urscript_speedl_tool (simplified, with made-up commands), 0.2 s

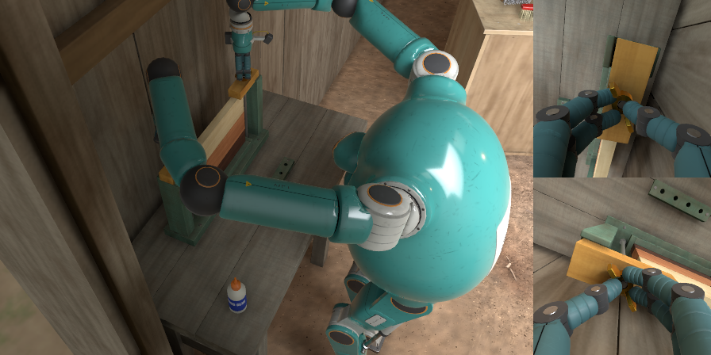R -69 868 1164, 0 100 1, 2 1 -100, 3, tips 0 -9 142, 12 8 146, -12 13 147. L -221 868 843, -1 100 0, -97 -1 26, 3, tips 0 10 142, 12 -13 147, -12 -8 146. Base. Camera 1162, 0 75 66, 100 0 0

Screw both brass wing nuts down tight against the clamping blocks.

right: speedl(in_tool([0.001, -0.004, 0.000, 0.02, 0.01, 0.49]), a=5)
right: rq_move(255)
right: set_thumb([0.000, 0.000, 0.000])
right: set_index([0.000, 0.000, 0.000])
right: set_middle([0.000, 0.000, 0.000])
left: speedl(in_tool([0.003, 0.002, -0.001, -0.04, -0.01, 0.47]), a=5)
left: rq_move(255)
left: set_thumb([0.000, 0.000, 0.000])
left: set_index([0.000, 0.000, 0.000])
left: set_middle([0.000, 0.000, 0.000])
set_base([0.000, 0.000, 0.00])
